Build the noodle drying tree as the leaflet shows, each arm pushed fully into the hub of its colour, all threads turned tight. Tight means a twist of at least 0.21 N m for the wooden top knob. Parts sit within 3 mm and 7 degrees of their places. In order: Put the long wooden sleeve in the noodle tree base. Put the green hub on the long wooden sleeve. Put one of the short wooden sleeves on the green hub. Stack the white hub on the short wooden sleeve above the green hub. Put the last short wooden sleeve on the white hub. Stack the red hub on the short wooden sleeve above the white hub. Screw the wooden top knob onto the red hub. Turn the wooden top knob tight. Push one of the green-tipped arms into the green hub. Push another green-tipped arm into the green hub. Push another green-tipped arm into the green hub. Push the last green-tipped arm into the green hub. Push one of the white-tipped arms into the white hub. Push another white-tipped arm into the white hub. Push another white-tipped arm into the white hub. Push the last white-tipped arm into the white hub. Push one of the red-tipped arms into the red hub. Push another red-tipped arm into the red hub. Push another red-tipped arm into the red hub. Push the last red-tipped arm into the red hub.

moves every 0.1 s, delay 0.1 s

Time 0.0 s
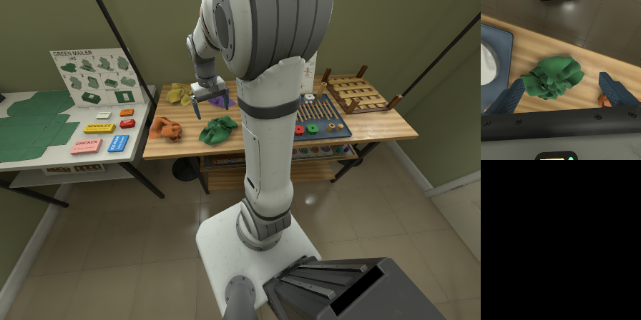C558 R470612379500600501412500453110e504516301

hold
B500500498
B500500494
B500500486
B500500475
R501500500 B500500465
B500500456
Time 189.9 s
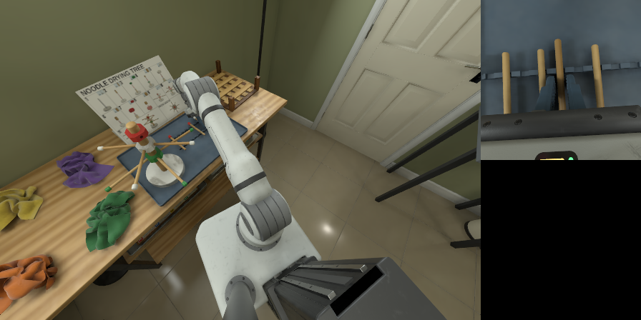C558 R449665415540585466435500424016e468579361

R500500500500500500497
hold
R500500500500500500497
hold
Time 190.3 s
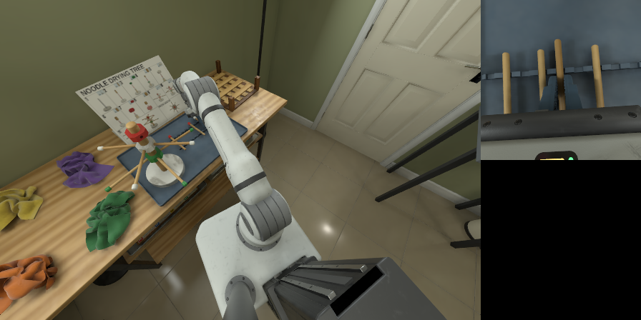C558 R449665415540585466435500424010e468579361

hold
R500498499
R500490499
R498480498500501500500
R490472493501503501500
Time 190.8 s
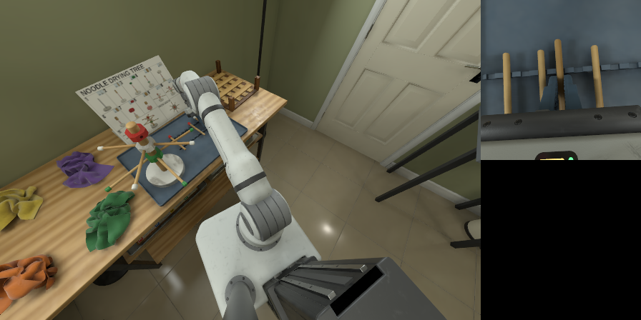C558 R449664415540585466435500424009e468578361

R481469486501506501500
R470464477501511501500
R462461470501518501500
R458461464501527501500
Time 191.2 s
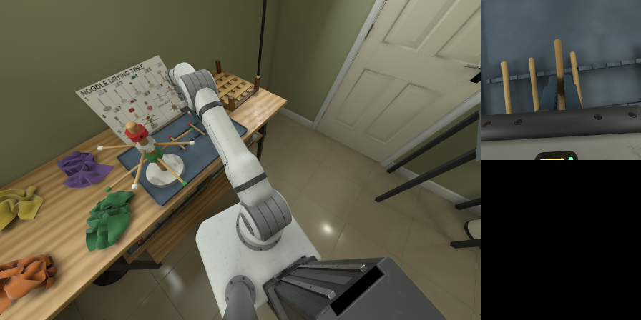C558 R442651410536586464429500430009e467571356

R458464459500534501500
R460465456499533500500
R462465456498527500500
R464465456498520500500
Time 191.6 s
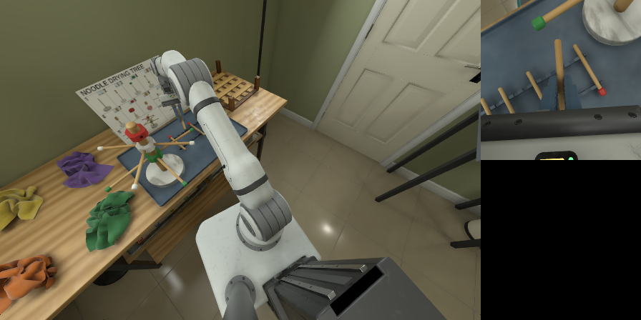C558 R425636394518587453407500464009e465560348

R467466457498515500500
R473469461499510500500
R479475466499508500500
R487485473499506500500
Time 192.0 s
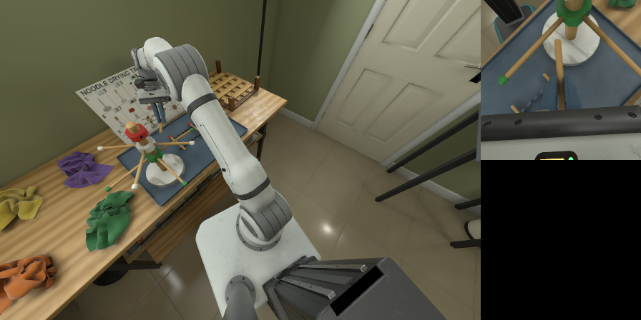C558 R412623377507586449401500486009e465549338

R494492480499504500500
R498497489
R500499496
hold
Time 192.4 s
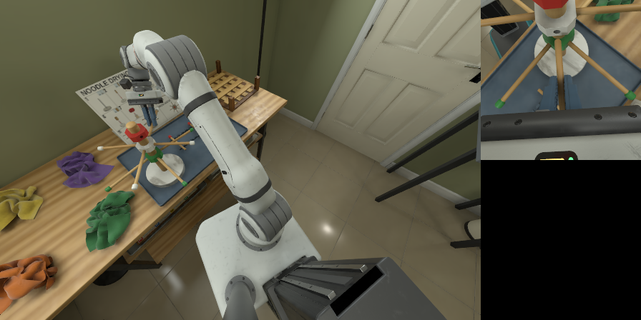C558 R408618369504585448400500492009e465544333

hold
hold
R501499497
R501499495499500500500
R501499494
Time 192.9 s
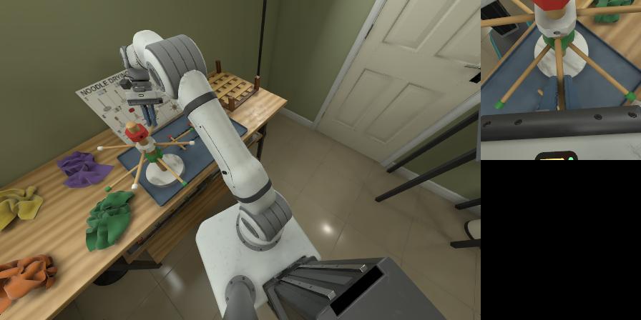C558 R408618368504585448400500492009e466543332

R500500495
R500500495
R500500495
R501499495
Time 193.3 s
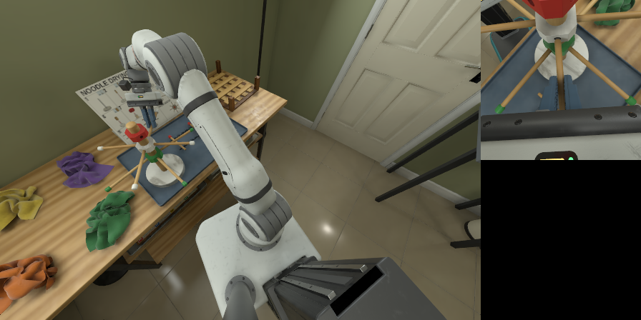C558 R408618366504585447400500492009e466542331

R501499494
R501499494
R501500494
R500500495
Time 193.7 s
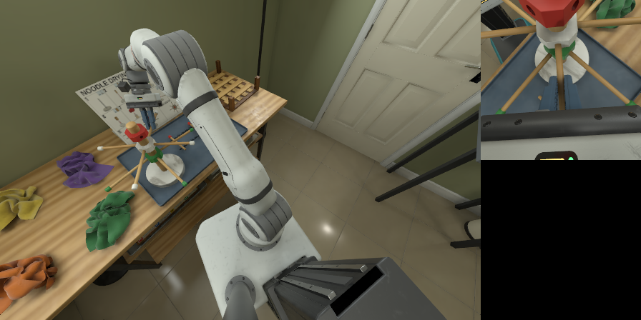C558 R408618364504585447400500492009e466541330

R500500495
R500500496
R501500497
R501499498
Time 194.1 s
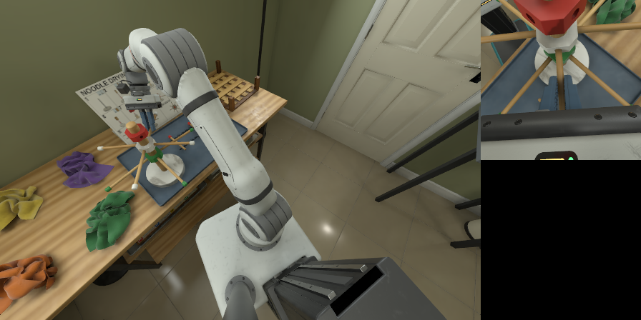C558 R408618362504585447400500492009e467540329

R500499498
R500499498
hold
hold
R500499499
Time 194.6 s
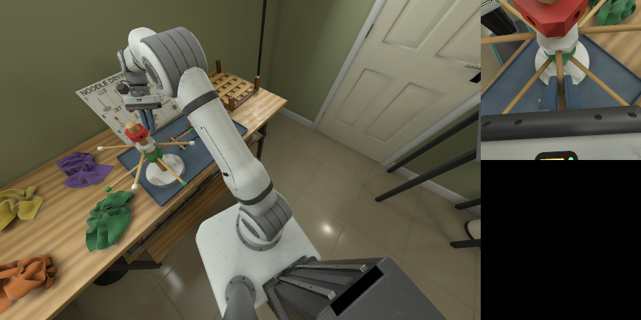C558 R409618361504585447400500492009e467539328

hold
hold
hold
R500500500500500500500
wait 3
R500499499500500500507
hold
hold
R501500498
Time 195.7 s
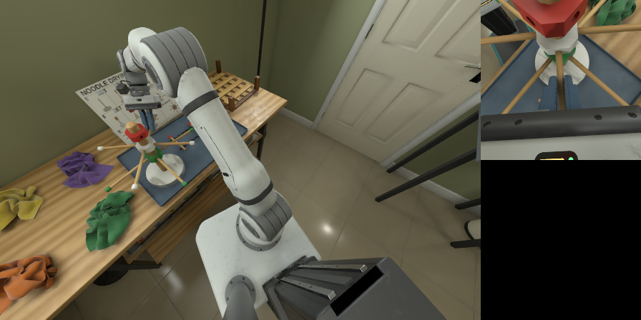C558 R409618361504585447400500492014e467539328

hold
hold
R500499500
R500491500
R501479501500498501500
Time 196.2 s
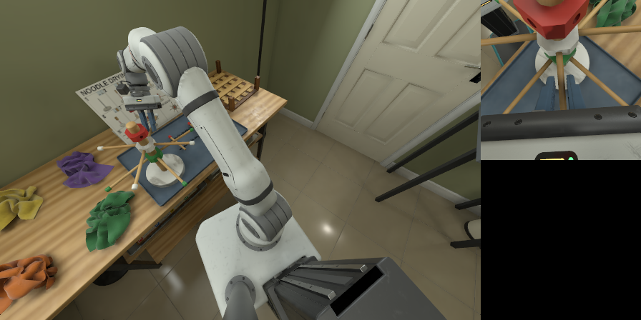C558 R409618361504585447400500492016e467539328

R507474509500492505500
R515477519499485510500
R522495532497484512500
R527517539495487511500
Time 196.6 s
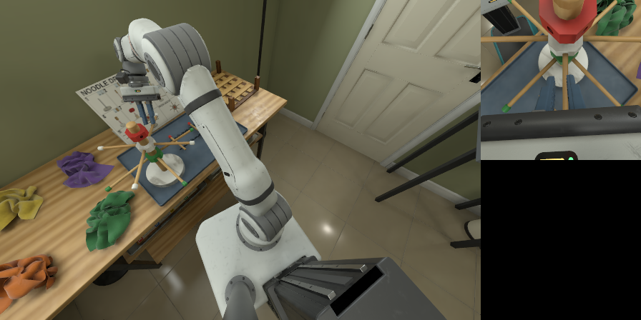C558 R412609365504585447402493482016e470538328

R528539541494491510500
R525551538494492509500
R517559529495487509500
R508565520496479509500
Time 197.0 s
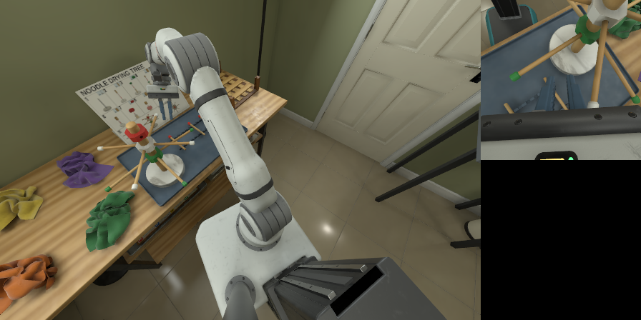C558 R422622380500581441408477468016e472547341

R498564510496472510500
R492559500497469510500
R490546494498474507500
R491532492499483504500
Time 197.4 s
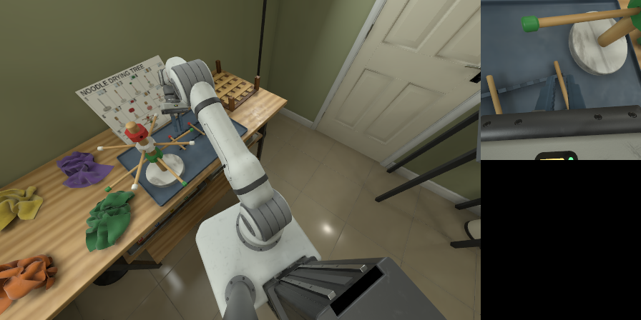C558 R423647385510578438429462441016e465564351

R494517495500492502500
R498507498
hold
hold
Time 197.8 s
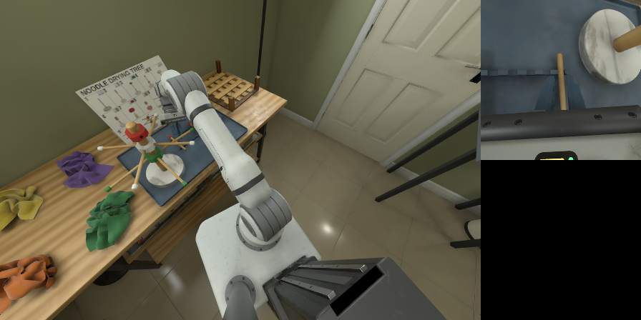C558 R420657383517578440441459431016e460571352

R498506498
R496514495
R494518494
R495516495
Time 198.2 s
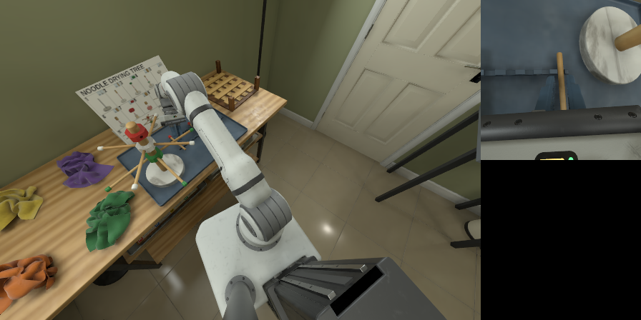C558 R419659383517578440440460431016e459572352

R497510497
hold
hold
hold
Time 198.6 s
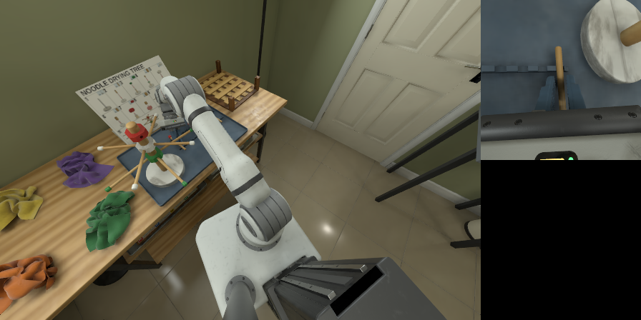C558 R418664381517578440440460431016e458574352

R501500500500500500496
hold
hold
R500499499500500500497
hold
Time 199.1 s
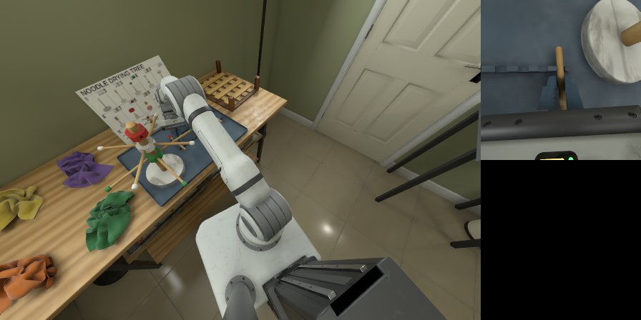C558 R418664381517578440440459431010e458574352

R500499500500500500497
R500500500
hold
R502495502
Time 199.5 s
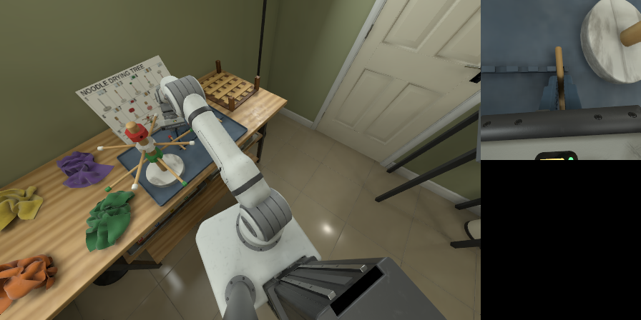C558 R418664381517578440440459431009e458574352

R506486505
R517479509500497500500
R533479511501493500500
R549480511502490500500
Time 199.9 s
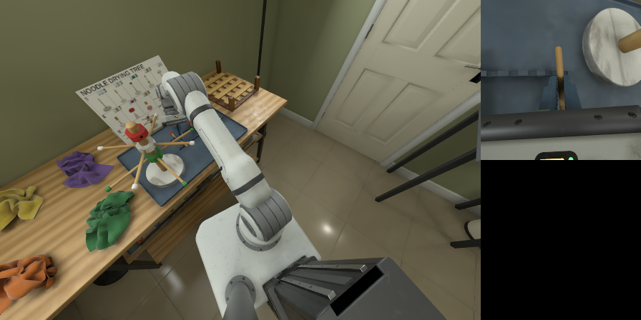C558 R423658384519578440442460429009e460571352

R561479510504488500500
R567477503504486499500
R568477494504485498500
R565476483504485498500
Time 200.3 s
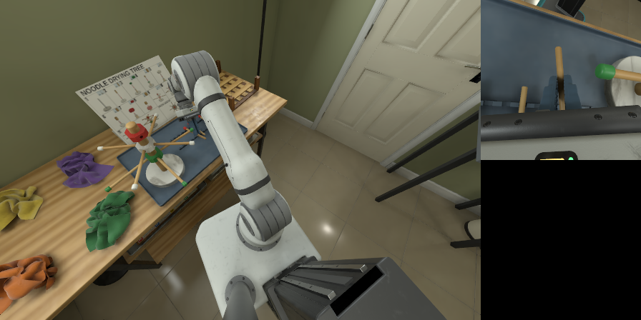C558 R447650386529581448455464418009e470557349

R559475471504485498500
R551475459504484498500
R542475450504484498500
R533474445504483498500
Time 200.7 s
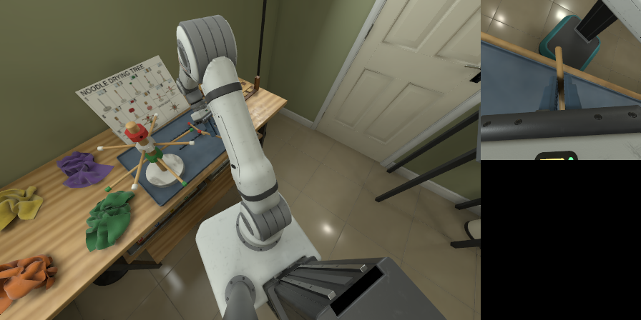C558 R470640373540582460473469409009e482537336

R525473441504481497500
R512472440505477498500
R497470442505472499500
R480469448505469500500
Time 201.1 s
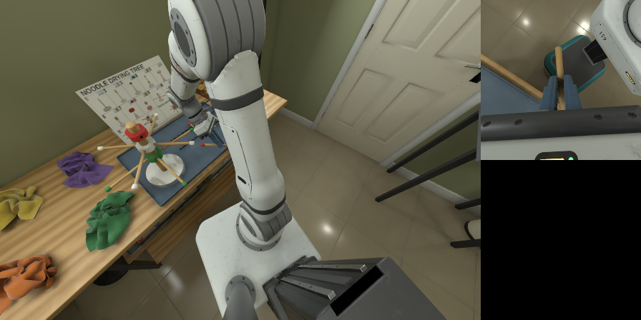C558 R478629350551583480500476403009e490521311

R465471455505468500500
R452474460505471501500
R445478463504476502500
R441481465504482502500
